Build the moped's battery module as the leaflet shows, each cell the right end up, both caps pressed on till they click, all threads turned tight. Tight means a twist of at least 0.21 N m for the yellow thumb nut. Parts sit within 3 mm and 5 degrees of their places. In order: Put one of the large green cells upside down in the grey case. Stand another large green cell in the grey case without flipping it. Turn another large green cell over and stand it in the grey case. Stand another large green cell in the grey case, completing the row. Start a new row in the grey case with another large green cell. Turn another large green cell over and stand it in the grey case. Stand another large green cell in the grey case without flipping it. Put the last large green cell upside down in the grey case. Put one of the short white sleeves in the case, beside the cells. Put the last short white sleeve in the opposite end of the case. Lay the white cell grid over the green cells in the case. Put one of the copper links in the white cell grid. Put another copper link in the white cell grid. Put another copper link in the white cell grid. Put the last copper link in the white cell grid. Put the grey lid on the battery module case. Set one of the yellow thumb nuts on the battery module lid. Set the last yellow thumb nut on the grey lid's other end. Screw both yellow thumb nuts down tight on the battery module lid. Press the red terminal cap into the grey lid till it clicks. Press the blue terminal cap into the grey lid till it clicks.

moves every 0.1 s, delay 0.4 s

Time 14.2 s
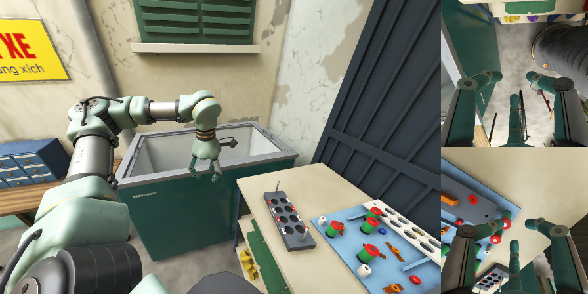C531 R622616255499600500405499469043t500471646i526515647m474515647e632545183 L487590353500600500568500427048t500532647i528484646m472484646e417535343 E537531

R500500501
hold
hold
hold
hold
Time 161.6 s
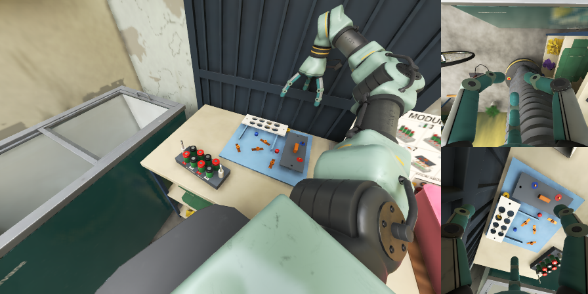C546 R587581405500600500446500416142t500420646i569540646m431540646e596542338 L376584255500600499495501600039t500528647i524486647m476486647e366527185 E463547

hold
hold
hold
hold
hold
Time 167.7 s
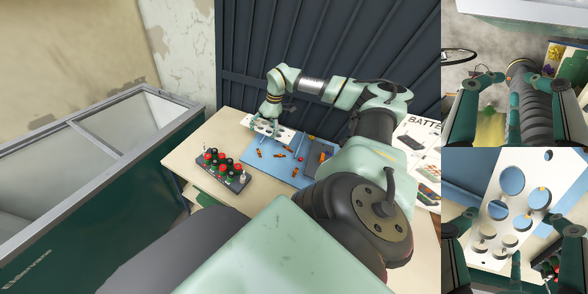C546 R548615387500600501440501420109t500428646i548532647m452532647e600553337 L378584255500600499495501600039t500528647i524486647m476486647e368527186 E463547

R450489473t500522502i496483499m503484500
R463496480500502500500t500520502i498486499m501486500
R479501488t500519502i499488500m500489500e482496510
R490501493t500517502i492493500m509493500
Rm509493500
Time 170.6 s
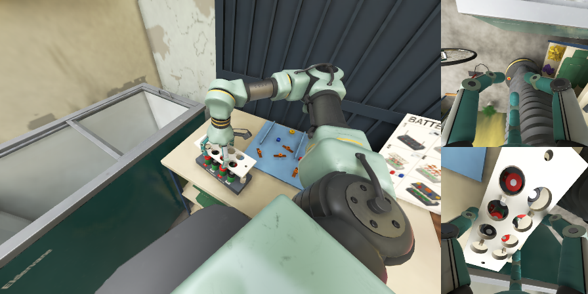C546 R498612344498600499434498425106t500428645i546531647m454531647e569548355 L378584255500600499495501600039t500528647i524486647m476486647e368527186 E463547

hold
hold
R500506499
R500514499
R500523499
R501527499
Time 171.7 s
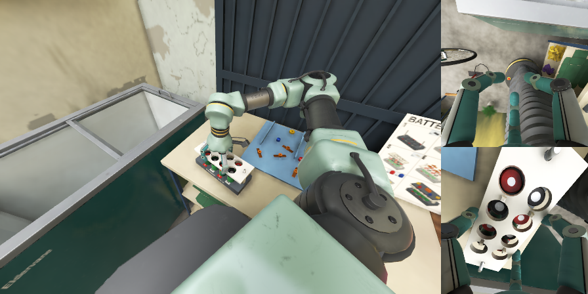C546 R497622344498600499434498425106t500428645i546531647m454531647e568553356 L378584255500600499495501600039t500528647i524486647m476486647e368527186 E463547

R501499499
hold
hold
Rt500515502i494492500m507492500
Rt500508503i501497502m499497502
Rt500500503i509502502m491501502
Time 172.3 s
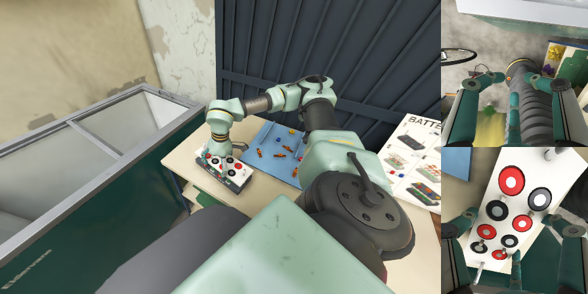C546 R497626344498600499434498424106t500428645i546531647m454531647e567556356 L378584255500600499495501600039t500528647i524486647m476486647e368527186 E463547

Rt500492501i521508500m480508500
R501500499i522509498m478509498
Rt500495500i516507498
Rt500497500m493503498
Rt500497500
Rt500497499m499500500
R500493499t500512500i492495500m507495500
R500482499i489493500m511493500
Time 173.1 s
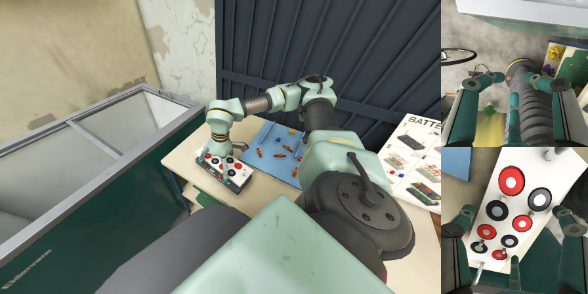C546 R497626344498600499435498424142t500420647i569541647m432541647e567556356 L378584255500600499495501600039t500528647i524486647m476486647e368527186 E463547

R500464500t500511500m510494500
R500446500t500502500i492495499m509495500
R507436499t500494500i491495499m510494500
R518434499i491495500m510494500
R536450498i490494500m510494500e535477484
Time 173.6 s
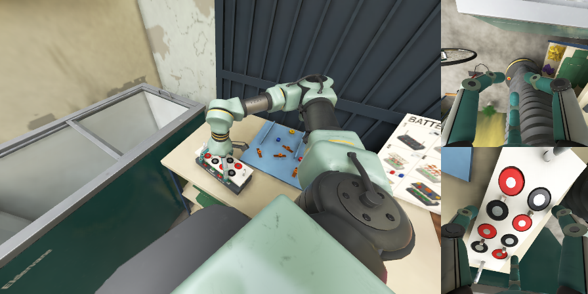C546 R497624344498600499434498425131t500427647i564537648m436537647e567555356 L378584255500600499495501600039t500528647i524486647m476486647e368527186 E463547

R554474498i490494500m510494500
R567497498i490494500m510494500
R574511499i490494498m510494497
R576516499500500499500i490494494m510494492
R576517499i490494491m510494489
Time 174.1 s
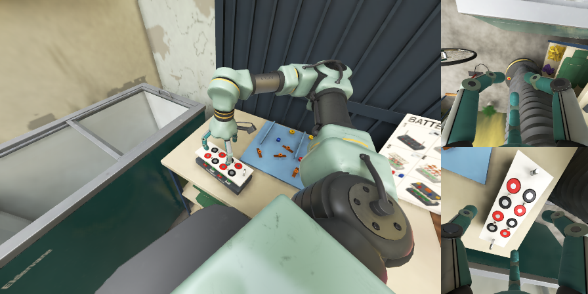C546 R502603344498600499434498425112t500423647i551529647m451528647e573545354 L378584255500600499495501600039t500528647i524486647m476486647e368527186 E463547

R576518498i489494488m511494489
R575518498501500499500i490494491m510495493
R576518498i491495495m509495497e551527432
R576517498t500516500i498499499m501499498
R576518498t500528500i493496495m507496495
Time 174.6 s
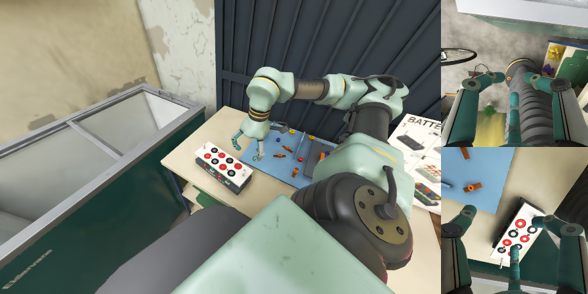C546 R528605344498600499434498424087t500422647i534519641m467518640e600551338 L378584255500600499495501600039t500528647i524486647m476486647e368527186 E463547

R576518498500500498500t500514499i497499500m502499500
R571524498t500511499i498499501
R563534498501500498500t500509499e516508450
R548542498t500508500e510510463
R530543499t500499500e505512478
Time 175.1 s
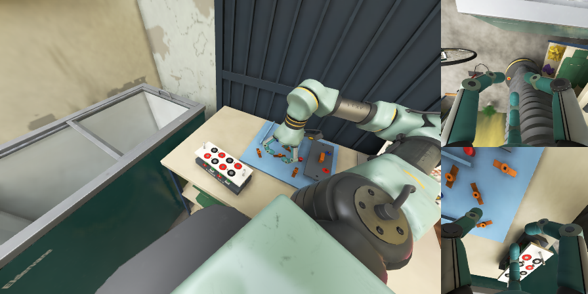C546 R558612345498600500434498425060t500438648i523513632m478513631e620561311 L378584255500600499495501600039t500528647i524486647m476486647e368527186 E463547

R514534499t500490500e501511491
R505521499t500489500
Rt500491500
Rt500491502i494496497m506497497
Rt500505502i486492491m513492491
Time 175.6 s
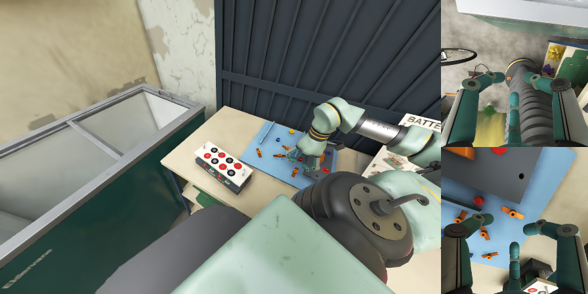C546 R581626345499600500434499424049t500451647i521512633m479512633e627564292 L377584256500600499495501600039t500528647i524486647m476486647e367527186 E463547

Rt500519501i481489485m519489485
Rt500522500i485491489m515491489
Rt500516498i493496496m507496496
Rt500479498i514510510m486510510
Rt500488499i538525524m461525524
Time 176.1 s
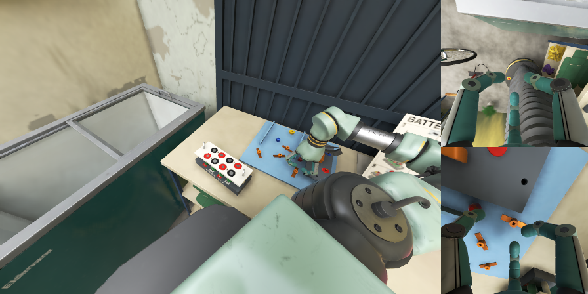C546 R582631345500600500434500424049t500437648i515509630m485509630e627566291 L377584256500600499495501600039t500528647i524486647m476486647e368527186 E463547

Rt500484499i545527521m455527522
Rt500489499i539523511m461523511
Ri522513501m478513501
hold
Rm496502500
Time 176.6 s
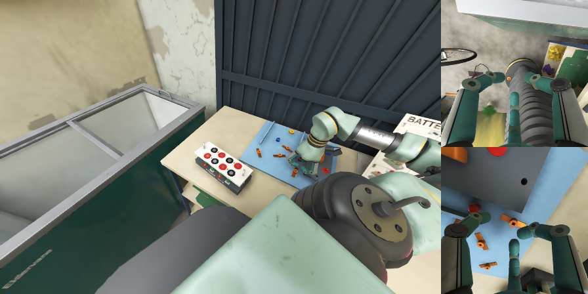C546 R582631344500600500434500425051t500443648i519511635m481511635e627566291 L377584256500600499495501600039t500528647i524486647m476486647e367527186 E463547

hold
hold
Rt500506500i496498500m504498500
Rt500514500i489494500m510494500
Ri489494500m510494500
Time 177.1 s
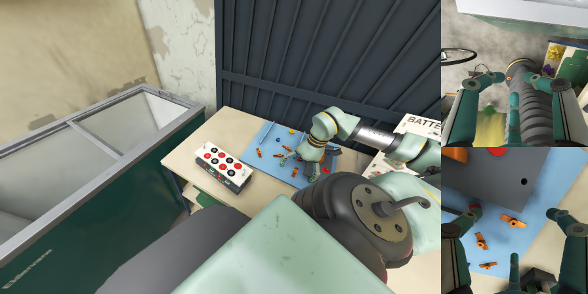C546 R582631345500600500434500425120t500432647i559534646m441534647e627566291 L377584256500600499495501600039t500528647i524486647m476486647e367527186 E463547

Ri489494500m510494500
Ri489494500m511494500
Rt500502500i489494499m511494500
Rt500505500i490494495m511494496
Rt500508500i490494491m510494492
Rt500509499i489493488m511493487
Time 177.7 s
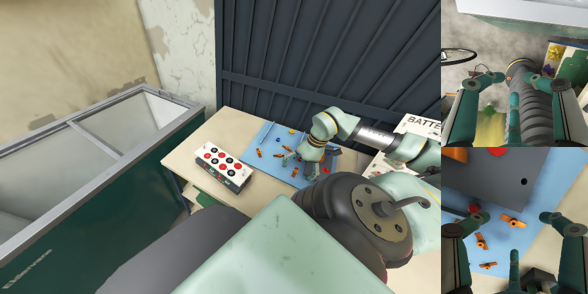C546 R582631345500600500434500425092t500446647i546527646m453527647e627566291 L377584256500600499495501600039t500528647i524486647m476486647e367527186 E463547

Rt500512493i490494491m510494490
Rt500512489i491495495m509495494
Rt500512488i498499498m505498498
Rt500510492i496498499m505498499
Rt500508497
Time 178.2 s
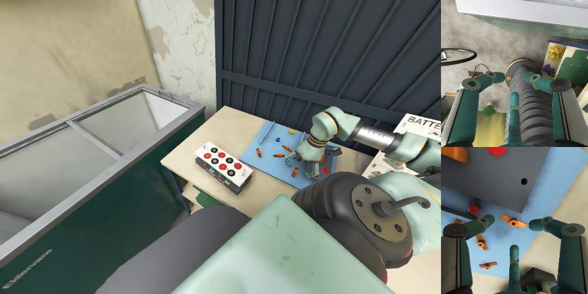C546 R582631345500600500434500425058t500455646i528516636m471517636e627566291 L377584256500600499495501600039t500528647i524486647m476486647e367527186 E463547

Rt500506499
Rt500496502i497498499m503498499
R500500499t500503499i500499500m500499500
R499506500t500503499
R499514501
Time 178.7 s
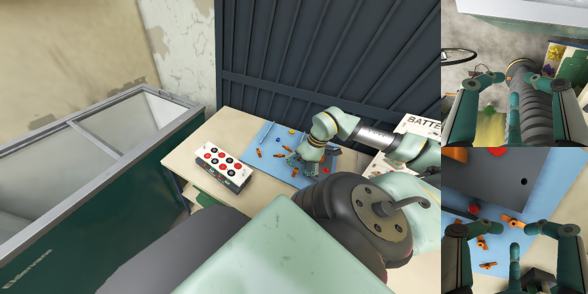C546 R582631345500600500434500425035t500473633i522513632m479513632e627566291 L377584256500600499495501600039t500528647i524486647m476486647e367527186 E463547

R499521501
R500525501
R500523500
R501518499
R500511499
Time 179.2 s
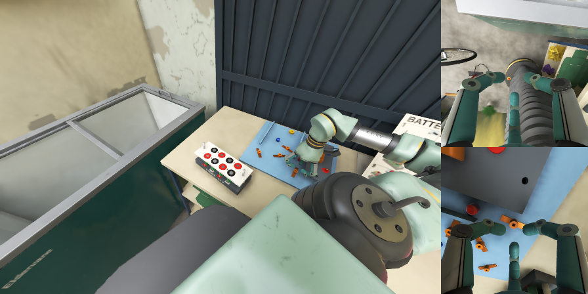C546 R582634345500600500434500424032t500476633i521511632m479512632e627566291 L377584256500600499495501600039t500528647i524486647m476486647e367527186 E463547

hold
R500501499
hold
hold
Rt500504500i496498500m504498500
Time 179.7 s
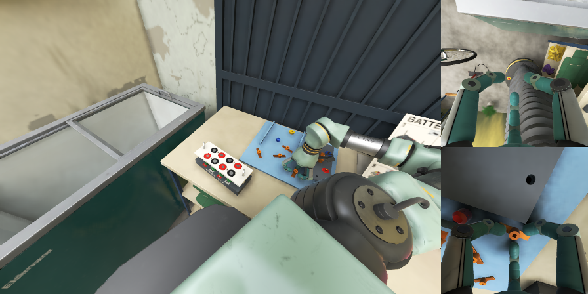C546 R582642345500600500434500424032t500476633i521511632m479512632e627568292 L377584256500600499495501600039t500528647i524486647m476486647e367527186 E463547

hold
Rt500504500m504498500
Rt500504500i496498500m504498500
Ri496498500m504498500
Rt500503500
Rt500500499i499500500
Rt500502498i496498498m504498498
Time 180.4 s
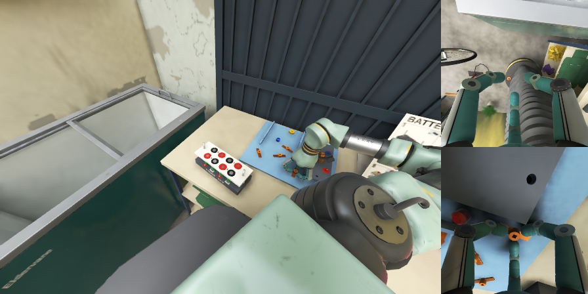C546 R582642345500600500434500424024t500480632i518510632m483510632e627568293 L377584256500600499495501600039t500528647i524486647m476486647e368527186 E463547

R500493499t500502499i497499498m503498498
R500483499e500498500
R497467500500499500500i498499499e501492501
R492451501500496500500e501488504
R481447502500490499500e497485517
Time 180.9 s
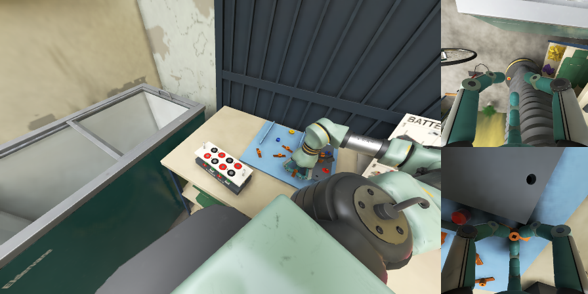C546 R582642345500600500434500424016t500483632i514508632m487508632e627568293 L377584256500600499495501600039t500528647i524486647m476486647e367527186 E463547

R468455504500484499500t500502499i498498499m503499499
R456468506500478500500i497498499
R450478508500475500500m503498498
R448483508500474500500i497498498
R448485508500474500500
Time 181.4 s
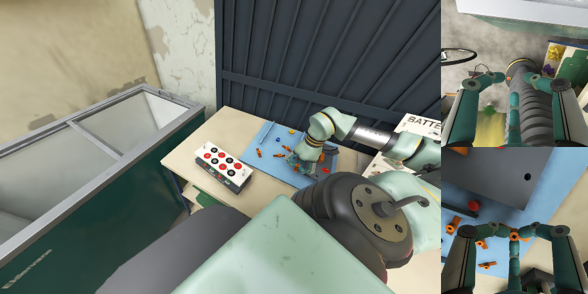C546 R581632345500600500436500423015t500484632i513508632m487507632e627565293 L377584256500600499495501600039t500528647i524486647m476486647e367527186 E463547

R448485507500474500500m503499498
R448485507500474501500t500503498
R448486507500474501500
R448486508500474501500
R448486508500474500500
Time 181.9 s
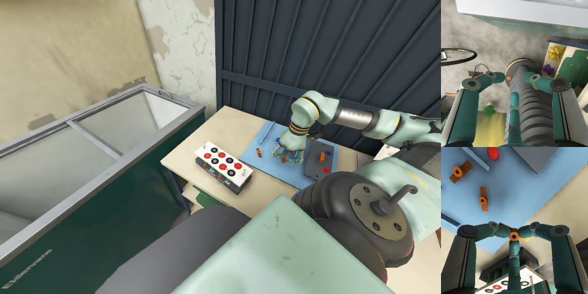C546 R562620348501600500464501407014t500484632i513507632m487507632e621560310 L377584256500600499495501600039t500528647i524486647m476486647e368527186 E463547

R448486508500474500500
R448486508500474500500
R449486508500474500500e455484539
R448485508500474501500e453482536
R448485508500474501500
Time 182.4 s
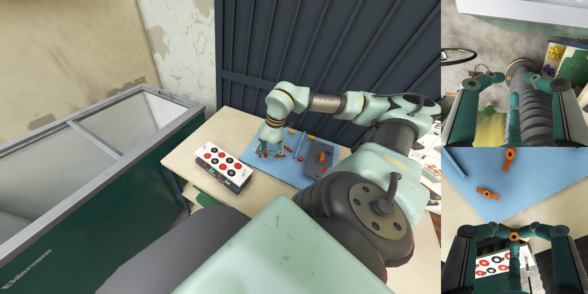C546 R541615352500600500499500400014t500484631i513507632m488507632e608555329 L378584255500600499495501600039t500528647i524486647m476486647e368527186 E463547

R448485508500474501500
R449486508500474500500
R449486508500475500500
R449487507500475500500
R455495506500478501500
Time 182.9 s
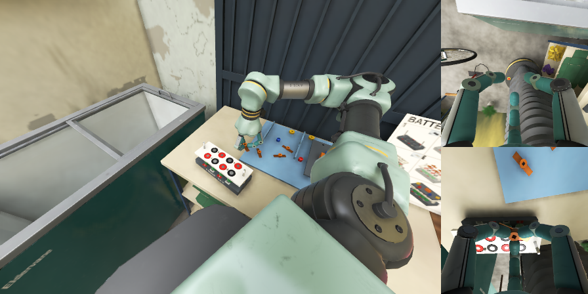C546 R521610355500600500534500406014t500484631i513507632m488507632e591549345 L378584255500600499495501600039t500528647i524486647m476486647e368527186 E463547

R467507504500483501500
R481514502500490501500
R492512501
hold
hold
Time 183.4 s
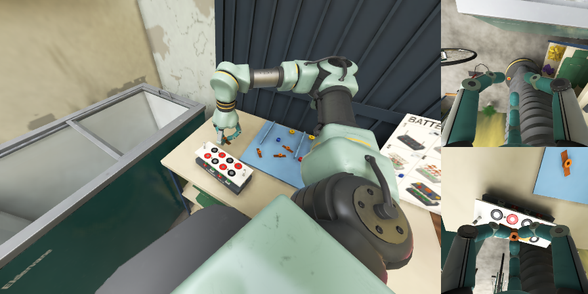C546 R501606358500600500564500423014t500484631i513507632m488507632e571543354 L378584255500600499495501600039t500528647i524486647m476486647e368527186 E463547

hold
hold
R500509498501498500500
R500519497502497500500
R500530497
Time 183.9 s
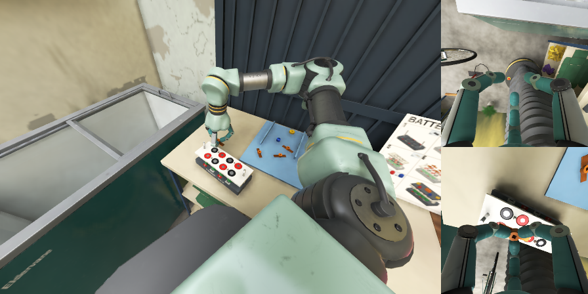C546 R496609359500600500570500429014t500484631i513507632m488507632e566545356 L378584255500600499495501600039t500528647i524486647m476486647e368527185 E463547

R500533498501497500500
R500530498
R501523499
R501517499
R501513499
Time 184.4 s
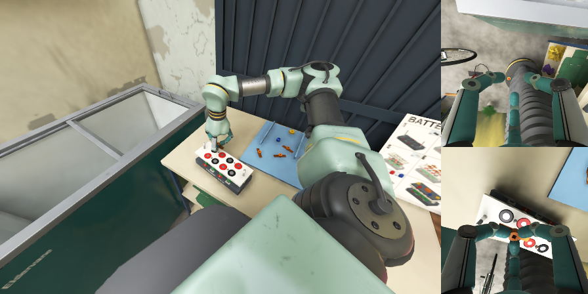C546 R496616359500600501572501430014t500484631i513507632m488507632e566547356 L378584255500600499495501600039t500528647i524486647m476486647e368527186 E463547

hold
R500505499i497499499m502498499
Rt500502499m501498499
Rt500501500i498500500m500499500
Rm501499500
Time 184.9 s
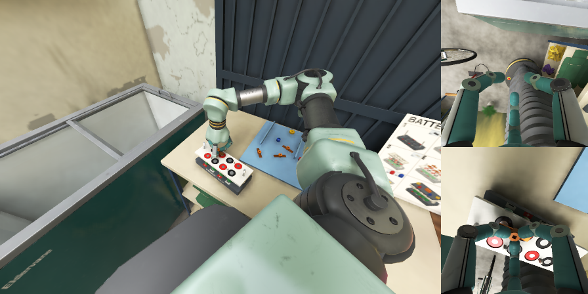C546 R496624359500600501573501431014t500484631i513507631m488507631e565552357 L378584255500600499495501600039t500528647i524486647m476486647e368527186 E463547

Rt500501499i498499499
Rt500501499i499499499
Rt500500499i500500499m500500499
Rt500499500i501501500m499501500
Rt500497500i502501500m497502500
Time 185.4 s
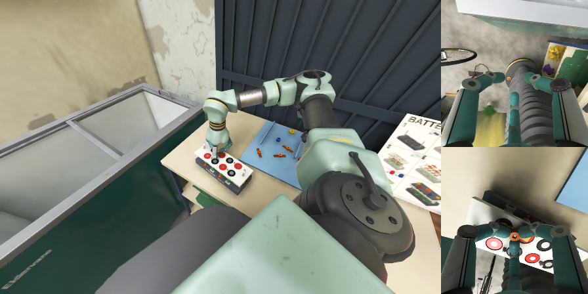C546 R496625359500600501573501432015t500484632i513508632m487507632e565553357 L378584255500600499495501600039t500528647i524486647m476486647e368527186 E463547

Rt500496500i503502500m496502500
Rt500497500
Rt500499500
Rm498501500
R501493499t500499501i501500501
R501484499
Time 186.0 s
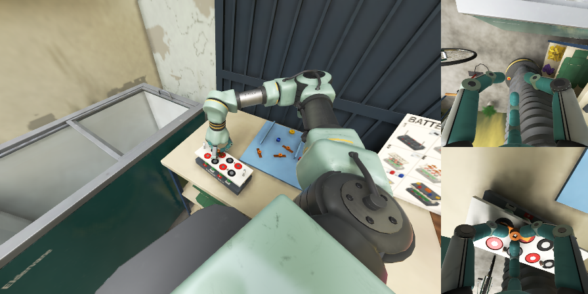C546 R495625359500600501573501432022t500480631i516510632m484509632e565553357 L378584255500600499495501600039t500528647i524486647m476486647e368527186 E463547

R501468499m499500501
R502451500
R511448502500504500500
R526458506500510500500
R543480510500517499500
R554503514500521499500
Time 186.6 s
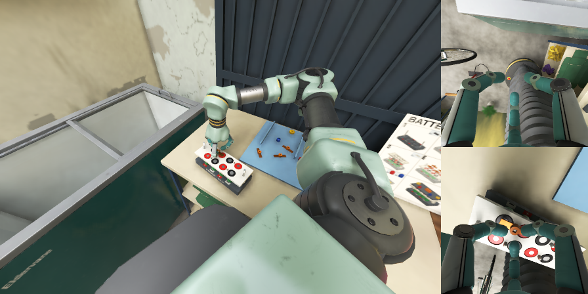C546 R496620359500600501573501432026t500479632i518510633m482510632e565551357 L378584255500600499495501600039t500528647i524486647m476486647e368527186 E463547

R560520515500523499500
R562530516500524500500
R562533516500524500500
R562533516500524500500
R561533516500524500500
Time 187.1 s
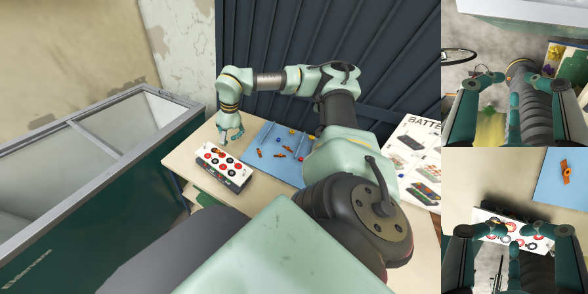C546 R506609362500600501563501422026t500479632i518510633m481510633e576546353 L378584255500600499495501600039t500528647i524486647m476486647e368527186 E463547

R561532515500524500500
R556529514500521500500
R546523511500518500500
R532516508500512500500
R518509504
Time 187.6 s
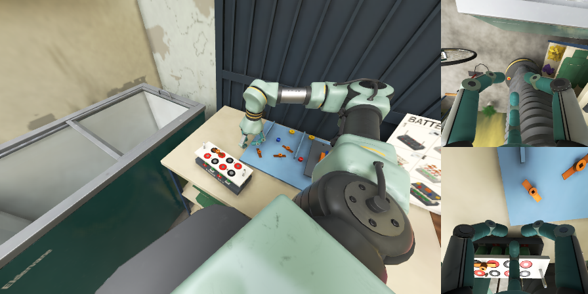C546 R532623369500600500531500405026t500479632i518510633m481510633e594553342 L378584255500600499495501600039t500528647i524486647m476486647e368527186 E463547

R508503501
R502500499500501499500
hold
hold
R500506499t500497500i503502500m498502500
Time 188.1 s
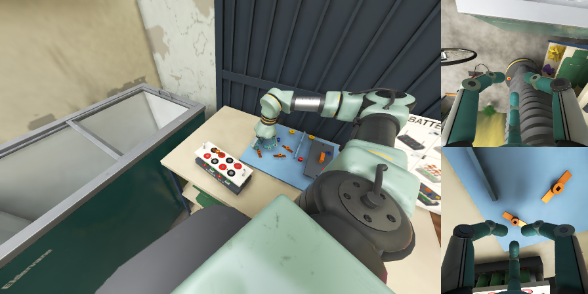C546 R546631373500600500512500401026t500479632i518510633m481510633e603556334 L378584255500600499495501600039t500528647i524486647m476486647e368527186 E463547

R500514499
R500523499500501501500
R500526499
R500523499
R500518499501500500500
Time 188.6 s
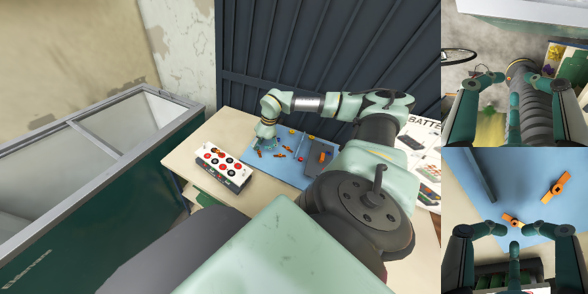C546 R547632373501600500512500401028t500477632i519511633m481511633e603556335 L378584255500600499495501600039t500528647i524486647m476486647e368527186 E463547

R500510499
hold
hold
hold
R500499499t500505500i496498500m504497500
